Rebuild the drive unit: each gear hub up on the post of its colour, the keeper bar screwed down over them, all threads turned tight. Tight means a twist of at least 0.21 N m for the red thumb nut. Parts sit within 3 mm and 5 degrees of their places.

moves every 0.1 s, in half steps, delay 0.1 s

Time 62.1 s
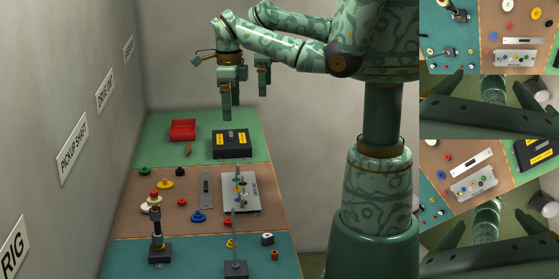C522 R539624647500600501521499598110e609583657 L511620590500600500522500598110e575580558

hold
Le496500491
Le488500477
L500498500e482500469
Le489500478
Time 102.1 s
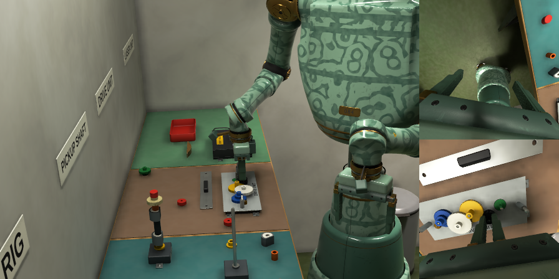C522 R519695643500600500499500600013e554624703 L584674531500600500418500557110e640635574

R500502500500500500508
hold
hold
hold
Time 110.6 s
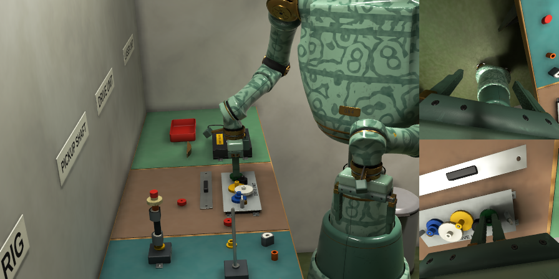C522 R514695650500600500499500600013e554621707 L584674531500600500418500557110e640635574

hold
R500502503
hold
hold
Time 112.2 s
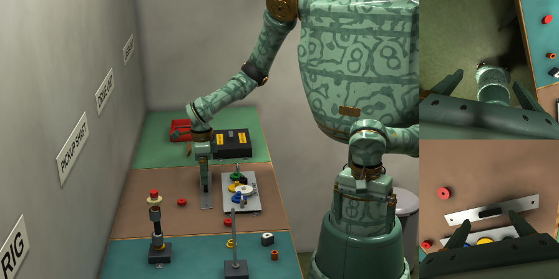C522 R490692642500600500499500600084e535625696 L584674531500600500418500557110e640635574

hold
hold
R501510502500498500500
R502522503500498500492
R501530502
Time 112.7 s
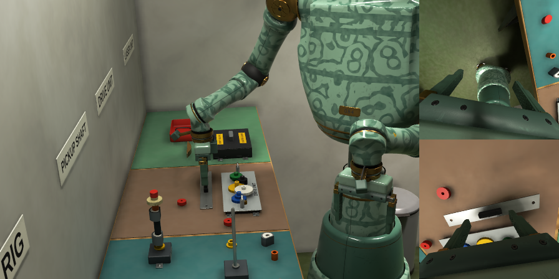C522 R490694642500600500498500600084e535625696 L584674531500600500418500557110e640635574

R500532503500500500494
R500530503
R500524500
R502516499
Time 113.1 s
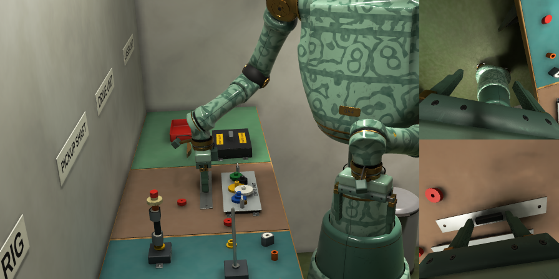C522 R490701642501600500498500600071e536627694 L584674531500600500418500557110e640635574

R502508499
hold
hold
hold
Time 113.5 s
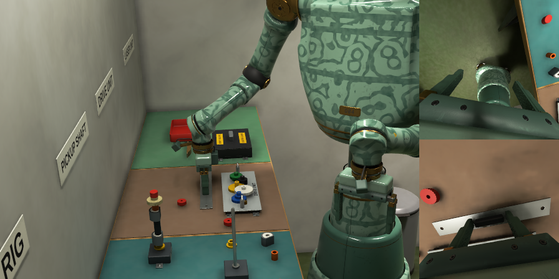C522 R490702642500600501498499600071e536627693 L584674531500600500418500557110e640635574

R500504500498500501460
R500504500498500501460
R500504500499500498460
R501504502499500498490
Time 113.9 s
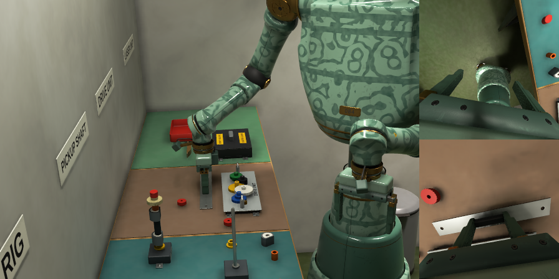C522 R489702642500600501498499600059e536627693 L584674531500600500418500557110e640635574

R501504502499500498490
R501504502499500498490
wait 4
R503476500
R504446499
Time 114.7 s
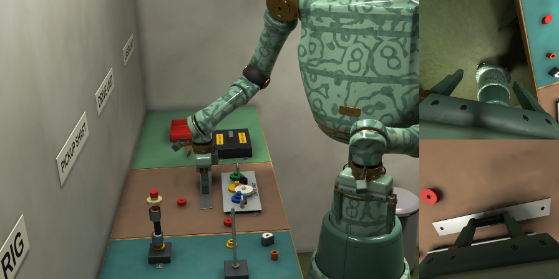C522 R490701642500600501498499600059e536626694 L584674531500600500418500557110e640635574

R512424496
R526422491e507490520
R553448481
R576478471
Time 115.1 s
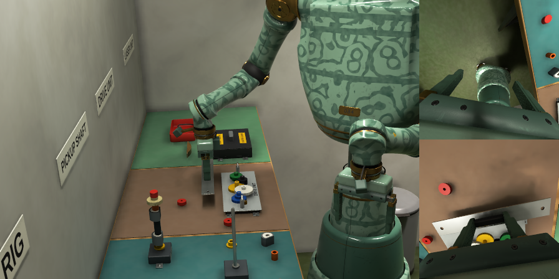C522 R494686641500600500498500600059e538624698 L584674531500600500418500557110e640635574

R585494467
R583500468
R569500476
R551500482
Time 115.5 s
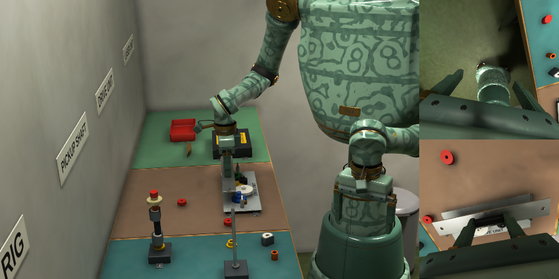C522 R511685634500600500498500600059e546627697 L584674531500600500418500557110e640635574

R527504490
R508506497
hold
hold
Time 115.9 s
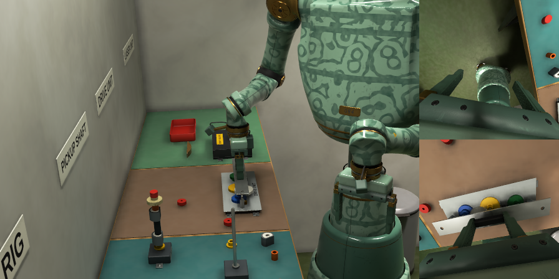C522 R516686632500600500498500600059e548628697 L584674531500600500418500557110e640635574

hold
R500502500
R498506501
R498508501
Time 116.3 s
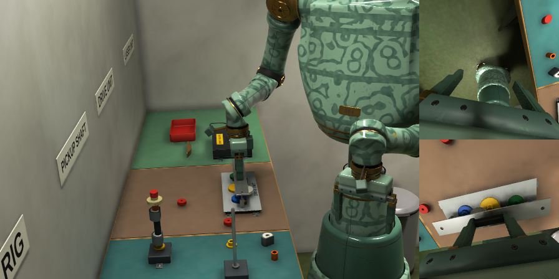C522 R516687632500600500498500600059e548628697 L584674531500600500418500557110e640635574

R500508500
R500510500
R500510500
R500510500
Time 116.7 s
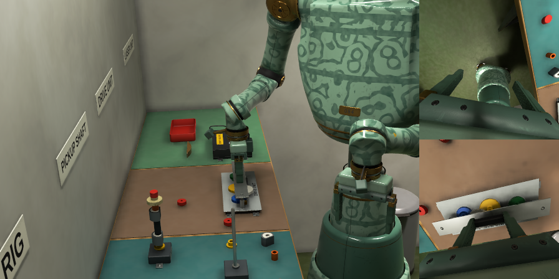C522 R516689632500600500498500600059e548628696 L584674531500600500418500557110e640635574

R500512500
R501510502
R500504500
R500502500
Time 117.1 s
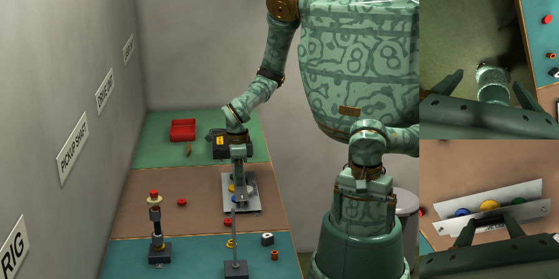C522 R516691632500600501498499600059e548628696 L584674531500600500418500557110e640635574

hold
hold
R500502500500498500513
hold
hold
